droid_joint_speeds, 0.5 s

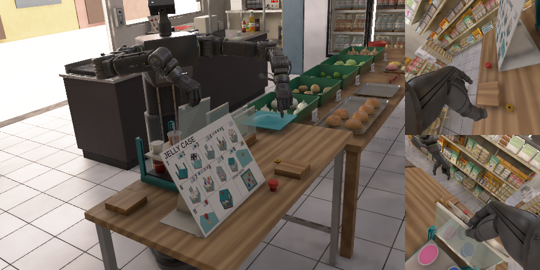R joints 95 34 -85 72 105 -62 -1, 629 -103 335, -15 16 -98, 75 66 0, 0, tips 13 32 105, 18 45 106, 3 44 105, -10 40 103, -24 41 92. L joints 83 48 -84 76 83 -53 3, 654 258 228, 0 0 -100, -91 42 0, 43, tips 13 -1 104, 13 -77 105, 5 -36 62, -9 -34 56, -18 -33 50. Torso joints 776. Base. Camera 1938 -617 763, -86 35 -37, 40 91 -8

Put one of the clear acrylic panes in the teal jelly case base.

[-0.10, 0.06, 0.07, -0.03, 0.10, 0.03, -0.11, 1.00, 0.000, 0.000, 0.000, 0.000, 0.000, 0.000, 0.000, 0.000, 0.000, 0.000, 0.000, 0.000, 0.000, 0.000, 0.000, 0.00, 0.00, 0.00, 0.00, 0.00, 0.00, 0.00, 0.46, 0.000, 0.000, 0.000, 0.000, 0.000, 0.000, 0.000, 0.000, 0.000, 0.000, 0.000, 0.000, 0.000, 0.000, 0.000, 0.000, 0.000, 0.000, 0.000]
